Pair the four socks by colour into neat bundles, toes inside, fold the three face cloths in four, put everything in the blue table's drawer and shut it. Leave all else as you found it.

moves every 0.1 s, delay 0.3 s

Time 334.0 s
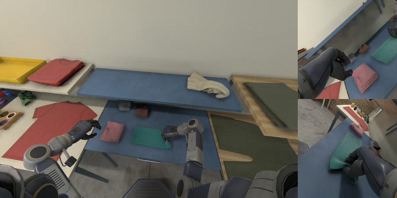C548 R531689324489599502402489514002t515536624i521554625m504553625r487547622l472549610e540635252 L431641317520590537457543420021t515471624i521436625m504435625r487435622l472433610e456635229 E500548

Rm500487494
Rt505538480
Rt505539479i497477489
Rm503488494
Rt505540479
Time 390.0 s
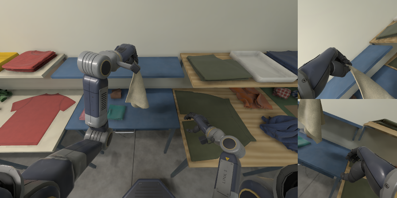C548 R555643328461586532499464593049t515515624i521579625m504579625r488580622l472582609e548634221 L485570368517582555475557422000t515458623i522448626m504458622r487453621l472451609e449614296 E500548

R491500503498506508500 L504506502500485500500
R490500503498506508500 L504505502500486501500
R490500502498507509500 L504505502500486501500
R491500501498506508500e489499500 L504504501500487500500
R493500501498505506500e477499506 L503503501500489500500
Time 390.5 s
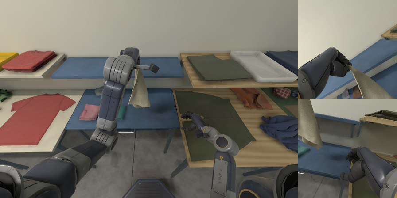C548 R550643331451581532514471595049t515515624i521579625m504579625r488580622l472582609e549634220 L487574370502582557498557418000t515458623i522448626m504458622r487453621l472451609e455615295 E500548

R493500502499505506500e472499508 L502503501500490500500
R491500502499506507500e469497508 L503504501500489500500
R491499502499506507500e467495508 L504504502500488500500
R491498502499507508500e466492508 L505504502500487500500
R490499502499507509500e466490507 L505504501500486500500
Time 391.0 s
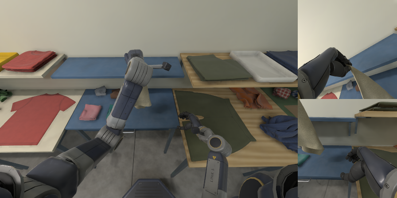C548 R545643332444575535529478593049t515515624i521579625m504579625r488580622l472582609e541633220 L488576372489582556516557419000t515457623i522448626m504458622r487453621l472451609e461613295 E500548

R489498502500508509500e467488505 L504504501500486500500
R488499502500508509500e469486504 L504504502500486500500
R488499502501508509500e469484504 L505504502500485500500
R488499502501509509500e469482504 L505504502500485501500
R488499501501509509500e468479505 L505503502500486501500
